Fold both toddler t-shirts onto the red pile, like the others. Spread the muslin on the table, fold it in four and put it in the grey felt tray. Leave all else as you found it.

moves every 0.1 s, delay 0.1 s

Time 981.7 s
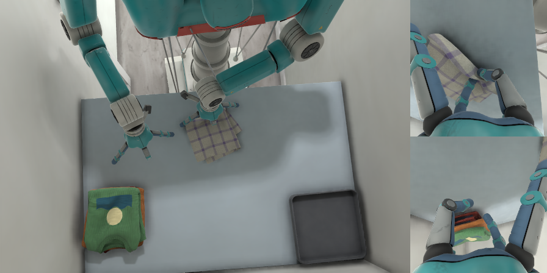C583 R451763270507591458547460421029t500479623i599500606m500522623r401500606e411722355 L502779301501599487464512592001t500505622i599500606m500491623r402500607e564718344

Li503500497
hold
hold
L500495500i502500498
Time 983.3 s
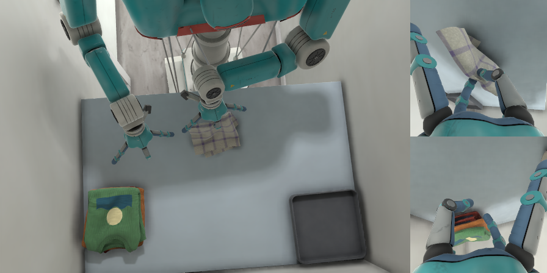C583 R451763270507591458547460421029t500479623i599500606m500522623r401500606e411722356 L507755291511594468466534588001t500505622i599500606m500491623r402500607e567714336

L508483485492500497500
L509484484492500496500
L509484483491500496500
L510485483491500496500
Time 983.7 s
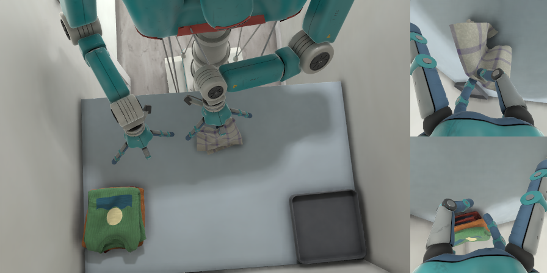C583 R451763270507591458547460421029t500479623i599500606m500522623r401500606e411722356 L510748284516589456468546583001t500505622i599500606m500491623r402500607e569712332

L511485482492500497500
L512486481492500497500
L512487481491501496500
L512489482492501496500e510493489
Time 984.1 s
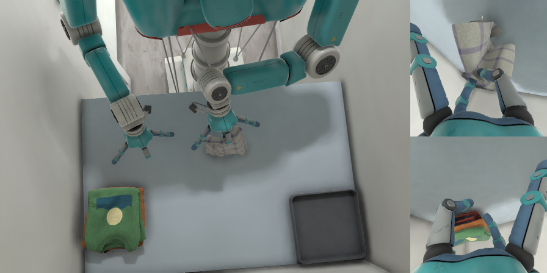C583 R451763271507591458547460421029t500479623i599500606m500522623r401500606e411722356 L515743276519583447470556577001t500505622i599500606m500491623r402500607e572710329

L511491483493500497500
L508493487495500498500
L506495492496500499500
L503497496
